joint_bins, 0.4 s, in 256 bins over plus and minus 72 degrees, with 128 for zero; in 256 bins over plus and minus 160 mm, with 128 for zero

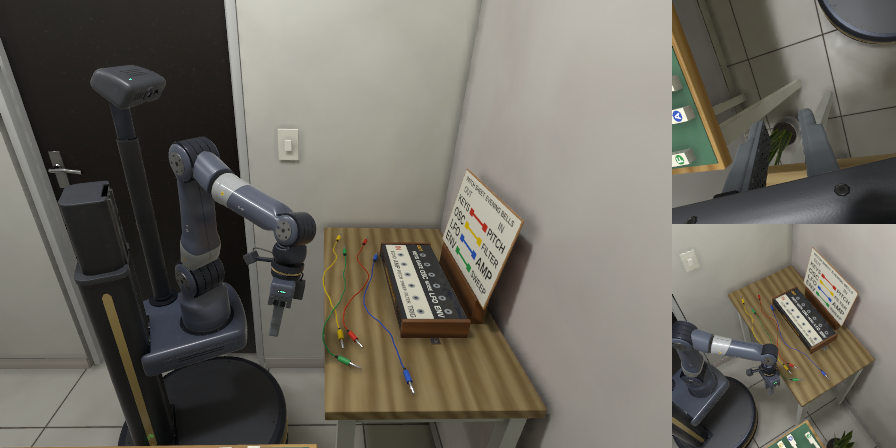R joints 63 14 84 -19 82 -35, 178 -379 124, -28 -15 -95, 38 89 -25, 27. Torso joints 319. Base. Camera 19 -983 696, 39 80 -46, 90 -43 3

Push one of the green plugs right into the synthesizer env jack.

125 120 141 152 93 161 63 128 128 128 128
